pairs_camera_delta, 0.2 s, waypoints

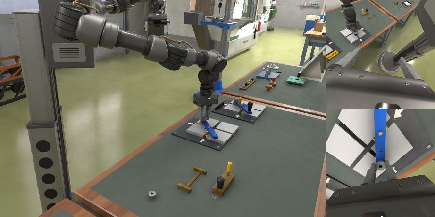R 198 43 1304, -4 92 39, -91 13 -39, 26. L -36 -423 1483, -4 88 -46, -100 -5 -1, 110. Base. Camera 610, 4 -92 -40

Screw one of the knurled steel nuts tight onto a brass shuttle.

R: position x=+0 y=+0 z=+0 rotation rx=-0.9 ry=+27.7 rz=+11.5 grip=-4 | L: position x=+0 y=+0 z=+0 | base forward=+0 left=+0 turn_left=+0.1
